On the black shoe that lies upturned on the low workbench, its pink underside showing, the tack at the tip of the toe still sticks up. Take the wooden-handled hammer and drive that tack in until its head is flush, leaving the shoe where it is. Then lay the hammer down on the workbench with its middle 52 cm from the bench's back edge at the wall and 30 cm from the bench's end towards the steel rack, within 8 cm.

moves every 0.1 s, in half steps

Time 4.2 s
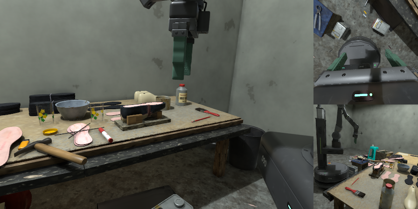C513 R517505348500600500525500597110e564377309

R500500500500500500460
R486506505500500502460
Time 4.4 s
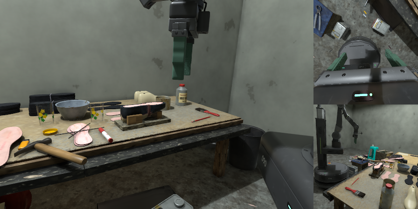C513 R516505348500600500525500597110e564377309

R466516511502502506460
R441526522504504508500
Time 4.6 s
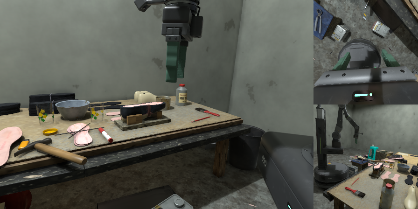C513 R512507350497600501527500596078e560378310

R419534529504504512464
R409540533505502514500
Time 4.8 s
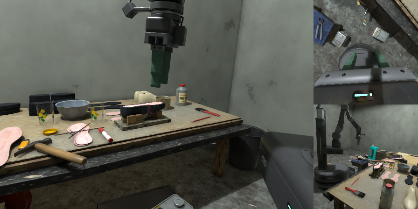C513 R502512353493600503528499596053e552380314

R407542533505504514500
R407542533505504514500
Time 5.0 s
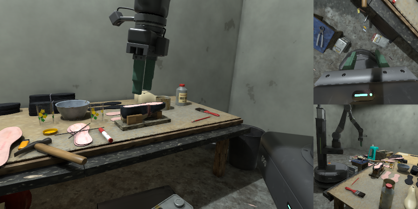C513 R492516357489599504529499596053e543383318

R407540533505504516500
R407540535505504516500
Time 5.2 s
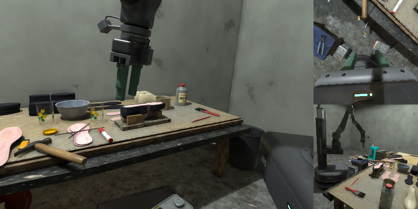C513 R482521361483598506531499595053e534387321

R407540535507504516500
R405540535507504516500
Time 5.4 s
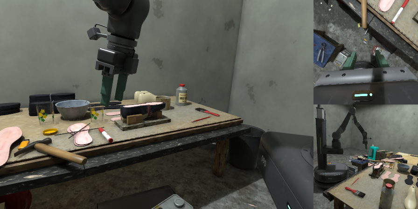C513 R471526365478597509532499595053e526391324

R407538533505504514500
R407538533505504514500
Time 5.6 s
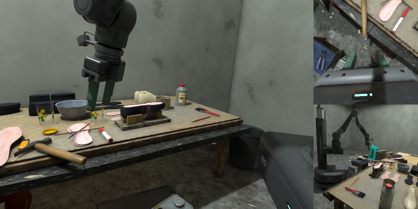C513 R461530369474596510534499594053e519397327

R407538535507504516500
R407540535507504516500
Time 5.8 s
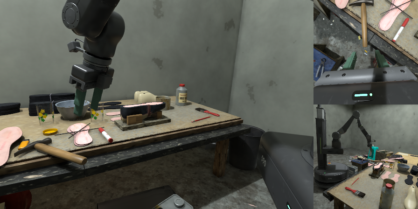C513 R451535373469594513535499594053e512402330

R407540533505504516500
R407540533505504516500
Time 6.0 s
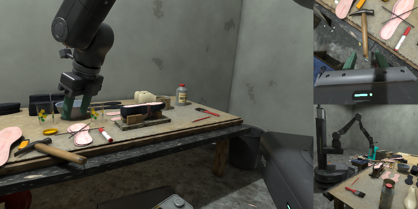C513 R441539376464592515537499593053e506409332

R407540533507504516500
R409540533507504516500
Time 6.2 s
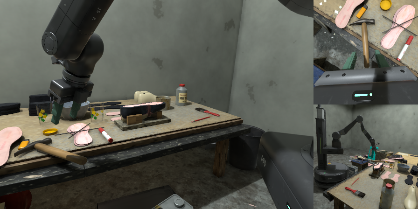C513 R431544380460590517538499592053e500416334

R409540533507504516500
R409540535507504516500
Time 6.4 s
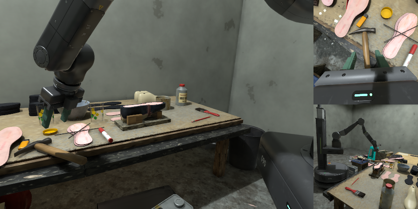C513 R421549384455587520540499592053e494424336

R409542533507504516500
R423534529505502514500
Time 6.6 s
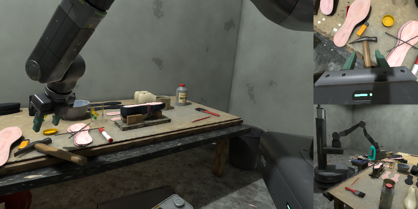C513 R411554388451584522541499591053e489432338

R443524522504502512500
R466512513
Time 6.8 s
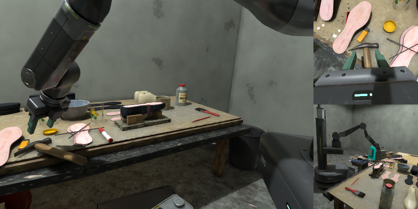C513 R406556390449583524542500591053e486438339

hold
R498496502500500502500
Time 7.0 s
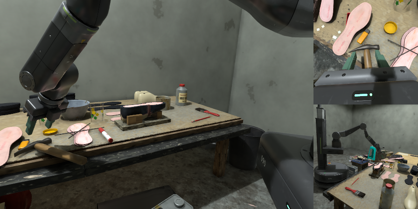C513 R405556390448582524542500591053e486440339

hold
hold
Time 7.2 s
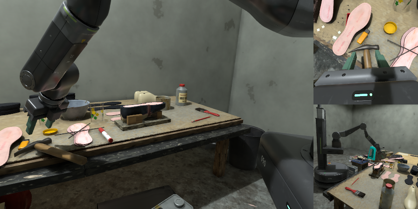C513 R405556390448582524542500591053e486440339

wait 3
R502496498
hold
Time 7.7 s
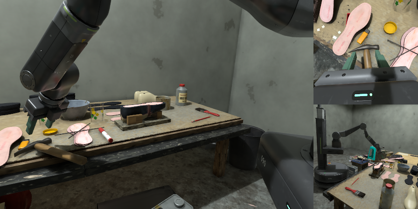C513 R405556390448582524542500591053e486440339

hold
R500502500
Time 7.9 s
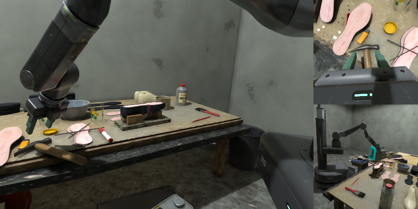C513 R405556390448582524542500591053e486440339

R500518500500498498500
R498538502498496494500
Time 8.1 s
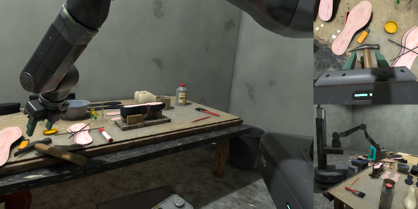C513 R405559390449583523541500591053e485441339

R494558504498496494500
R492566504498496494500
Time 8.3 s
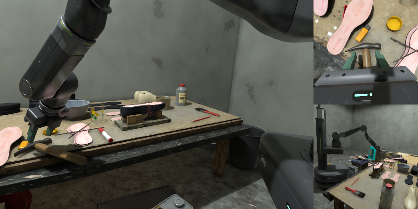C513 R404566391451584521539500592053e483446340

R494554504
R494534502
